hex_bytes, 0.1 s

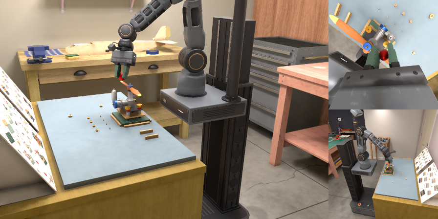R -179 341 1348, -12 91 -41, -96 -1 26, 23. Base. Camera 550, 1 34 94, 100 -2 0

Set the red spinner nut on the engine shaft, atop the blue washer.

8217648048078067FBFFF800800800
